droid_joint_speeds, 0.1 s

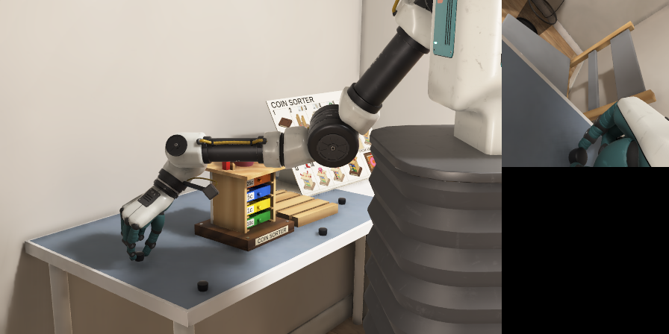R joints 26 20 61 46 -56 -69, 564 -358 31, 21 -16 -97, 70 71 3, 7, tips 15 31 125, 15 62 126, 6 44 67, -10 41 60, -21 40 54. Torso joints 443. Base. Camera 349 850 516, -1 -97 -24, -100 2 -1

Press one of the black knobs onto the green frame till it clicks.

[-0.23, 0.07, 0.59, -0.21, -0.29, 0.26, 1.00, 0.000, 0.000, 0.000, 0.000, 0.000, 0.000, 0.000, 0.000, 0.000, 0.000, 0.000, 0.000, 0.000, 0.000, 0.000, 0.000, 0.000, 0.000, 0.00]
